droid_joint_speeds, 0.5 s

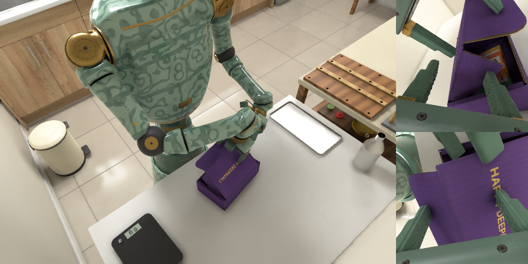R joints 51 -2 -71 76 104 -129 17, 350 47 148, -26 -5 -96, 95 17 -27, 88. L joints -13 16 -5 100 109 -64 -123, 355 115 129, 43 -87 -25, -65 -11 -75, 62. Torso joints 417. Base. Camera 801 -361 1001, -54 33 -77, 59 80 -7

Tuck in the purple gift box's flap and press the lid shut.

[0.00, 0.00, 0.00, 0.00, 0.00, 0.00, 0.00, 0.20, 0.03, -0.04, 0.00, -0.15, 0.05, -0.03, -0.13, 0.44, 0.000, 0.000, 0.000, 0.000]
